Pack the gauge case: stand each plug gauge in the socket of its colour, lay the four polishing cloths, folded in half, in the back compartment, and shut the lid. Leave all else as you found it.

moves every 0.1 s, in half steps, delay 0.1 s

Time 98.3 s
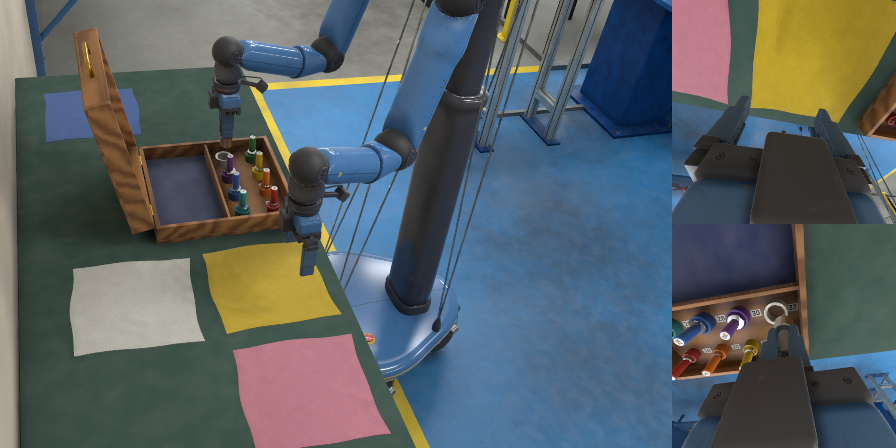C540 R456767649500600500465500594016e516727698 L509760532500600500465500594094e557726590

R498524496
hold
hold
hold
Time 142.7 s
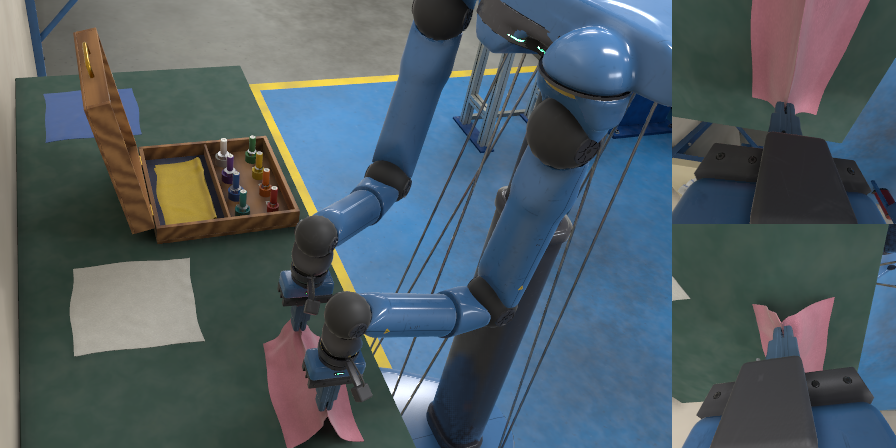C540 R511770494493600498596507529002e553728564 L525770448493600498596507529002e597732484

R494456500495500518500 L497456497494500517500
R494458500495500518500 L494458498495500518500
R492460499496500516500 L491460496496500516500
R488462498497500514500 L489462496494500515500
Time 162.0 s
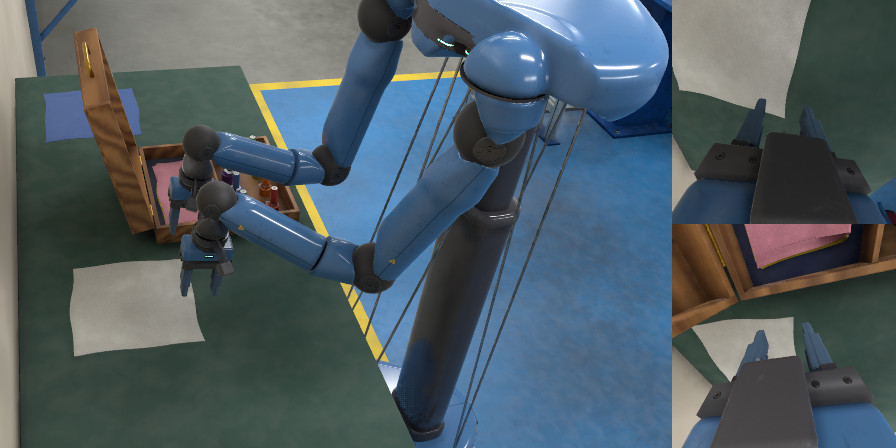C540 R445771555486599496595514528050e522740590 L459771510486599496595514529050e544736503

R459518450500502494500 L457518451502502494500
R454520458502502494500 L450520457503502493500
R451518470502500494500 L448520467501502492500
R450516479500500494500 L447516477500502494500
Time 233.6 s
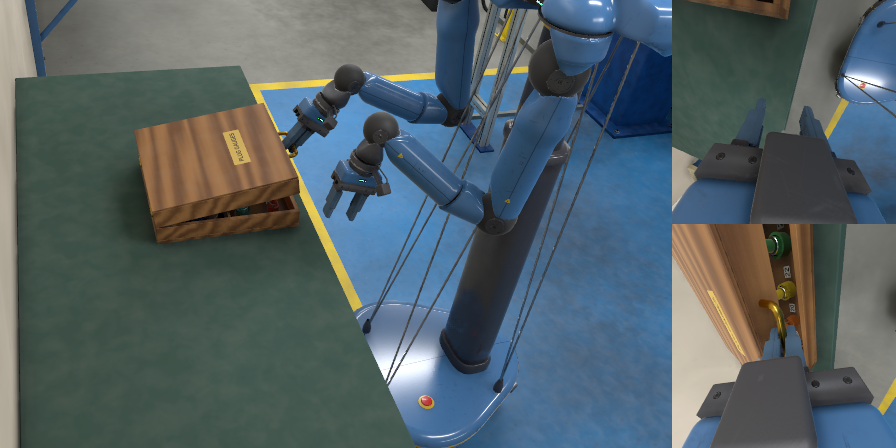C540 R496761632442579481575561526010e602740668 L529760569472596490591529530050e614742562

R507538503499502493500
R506534502
R506530502
R504526501500502496500
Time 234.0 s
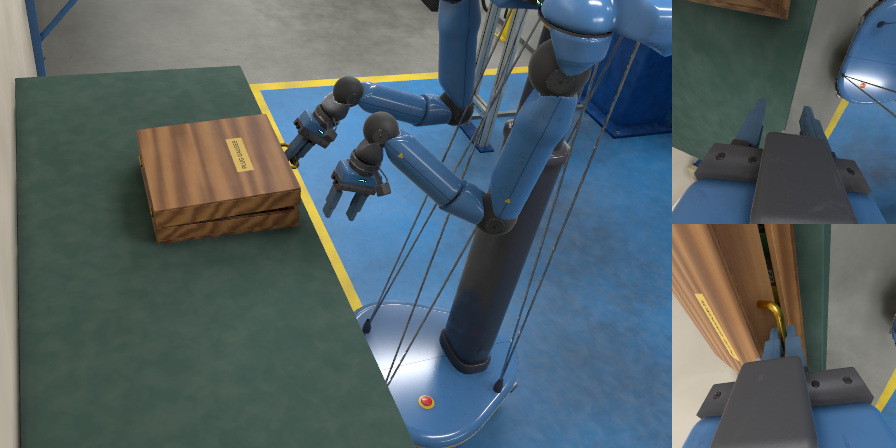C540 R498770632444581482576559527010e604740669 L529760569472596490591529530050e614742562

R504520501
R502516501
R502512501
R502516501
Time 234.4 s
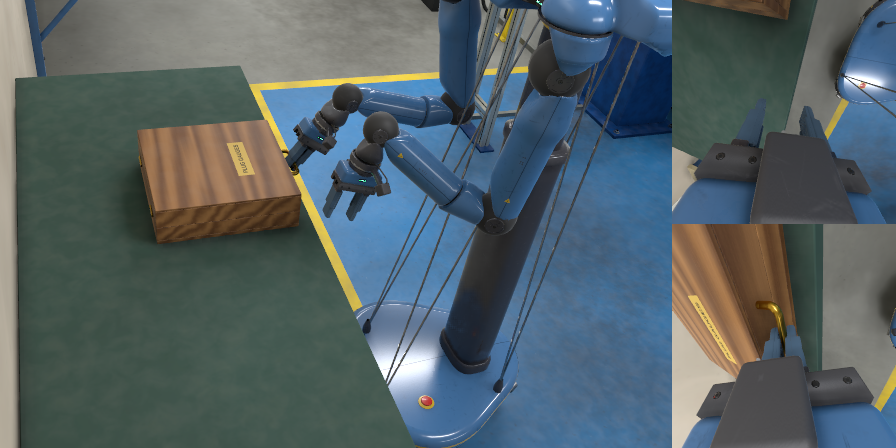C540 R498775632445581482577558527010e605739669 L529760569472596490591529530050e614742562

hold
hold
R502510501
R499504502498502495512
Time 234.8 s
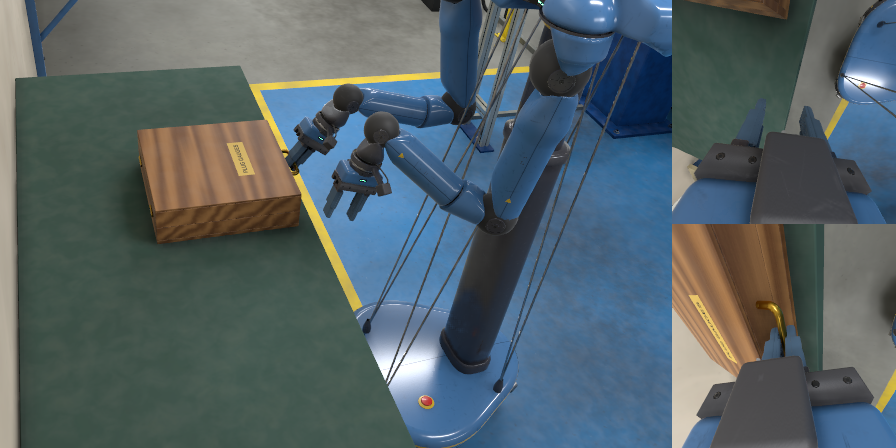C540 R498775632444581482576559527010e605739669 L529760569472596490591530530050e614742562

R500502500
hold
hold
hold
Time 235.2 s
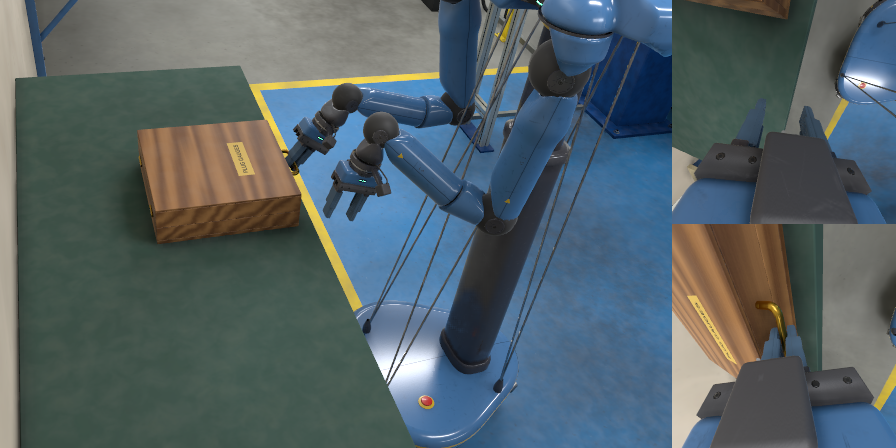C540 R498775632445582482577558527018e605740669 L529760569472596490591529530050e614742562

hold
hold
hold
R505488504 L500500500500500500510
R511478504500500500504 L500500500500500500520
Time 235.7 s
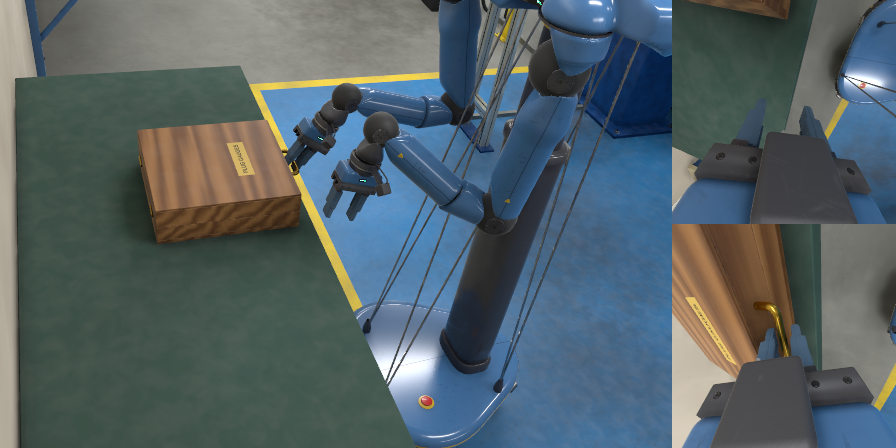C540 R499775632446582482578557526021e605740669 L529760569472596490591529530050e614742562

R521470506
R527460509500500500528 L500500500500500500522
R530452510
R530446510500500500540 L500498500500500500514
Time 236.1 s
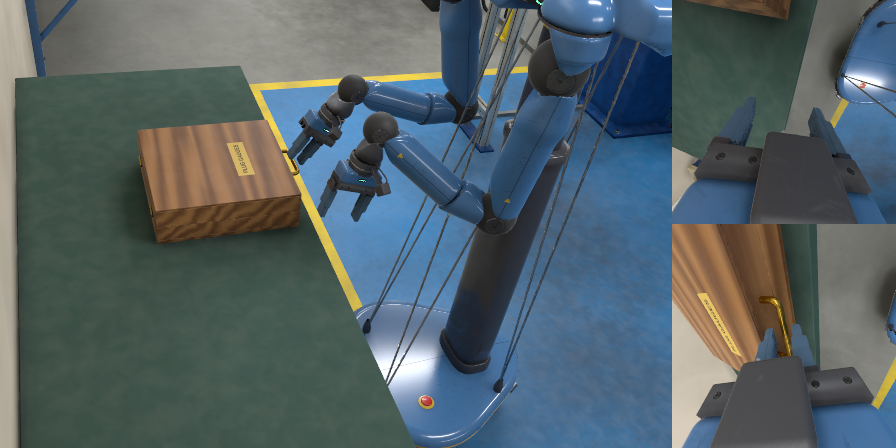C540 R502768634446582482578557526031e608739670 L529760569472596490591529530081e614742562

R529444509500500500534
R524444510500500500534 L500500500
R517454507
R511468504
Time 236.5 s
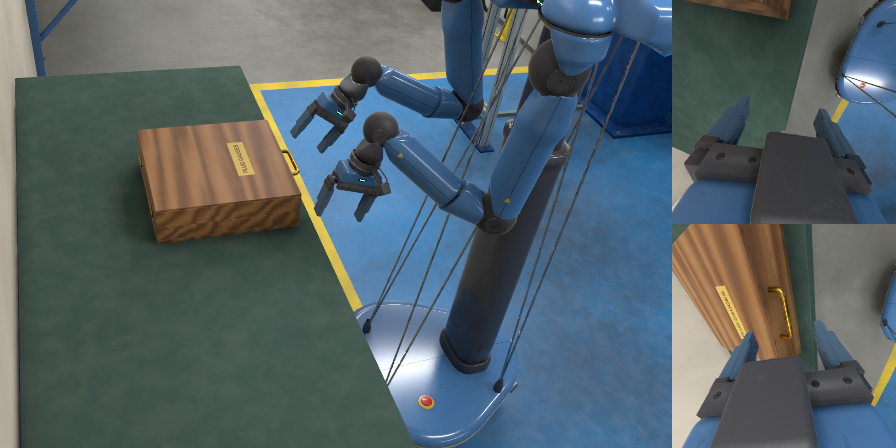C540 R509756636446582482578558526089e611738671 L529760569472596490591529530094e614742562

R506482502
R502494501
hold
hold
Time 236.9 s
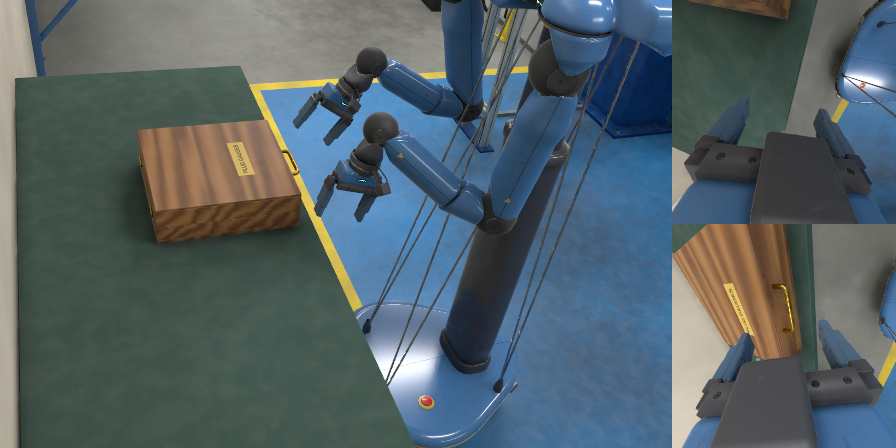C540 R510751636446582482578557526094e610738671 L529760569472596490591529530094e614742562

hold
hold
R501500498
L503500499
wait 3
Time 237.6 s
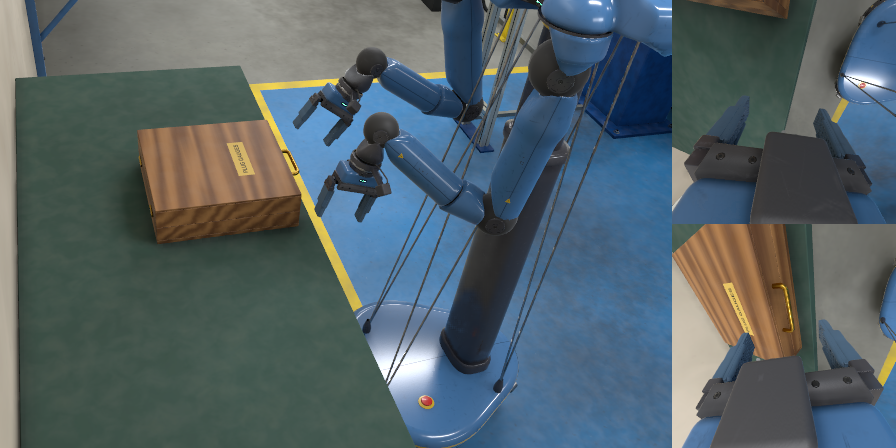C540 R511751636446582482578557526094e610738671 L529760569472596490591529530094e615742562

hold
hold
hold
hold
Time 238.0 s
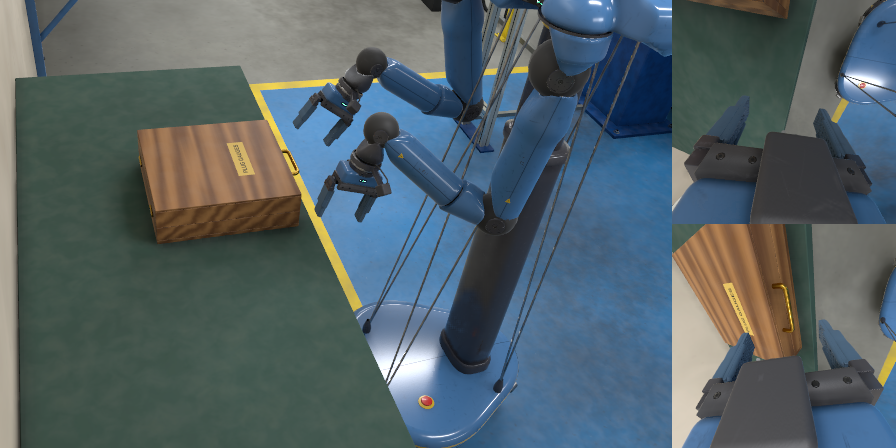C540 R510751636446582482578557526094e610738671 L529760569472596490591529530094e615742562

L500498500
hold
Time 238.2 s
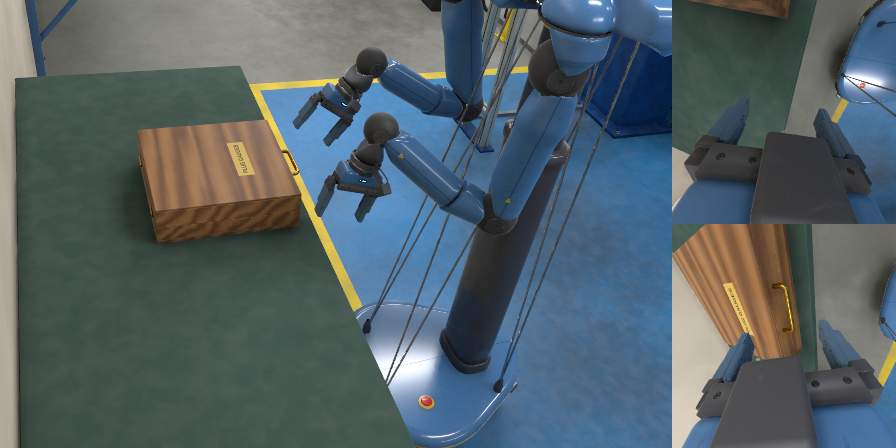C540 R510751636446582482578557526094e610738671 L529760569472596490591529530094e615742562

hold
hold
hold
L500500500
done
